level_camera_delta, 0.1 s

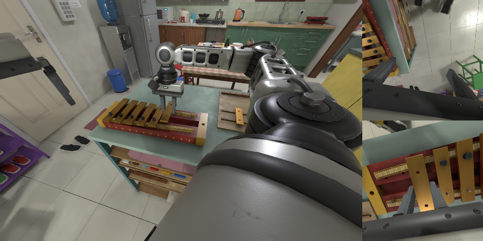R -51 325 396, -3 99 -13, -97 0 23, 32. L -287 156 180, 0 100 0, -63 0 -77, 110. Base. Head -51 44. Camera 431, 0 70 71, 100 0 0

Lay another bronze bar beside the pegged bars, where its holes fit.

R496508499500500501485 L501500500 B500500500
